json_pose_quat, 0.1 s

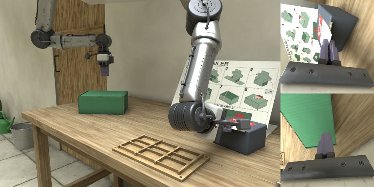R -130 -93 190, 0 0 -100, -99 -14 0, 0. L 300 457 82, -71 62 -33, 25 -22 -94, 2. Base. Camera 938 347 291, -96 -22 -18, -22 97 0
{"right": {"position": [-0.130, -0.093, 0.190], "rotation": [0.002, -0.757, 0.654, 0.001], "gripper": 0.000}, "left": {"position": [0.300, 0.457, 0.082], "rotation": [0.526, -0.744, -0.336, 0.240], "gripper": 0.002}, "base": [0.000, 0.000, 0.000]}

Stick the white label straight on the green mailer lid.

{"left": {"position": [0.300, 0.457, 0.089], "rotation": [0.523, -0.746, -0.337, 0.238], "gripper": 0.000}}
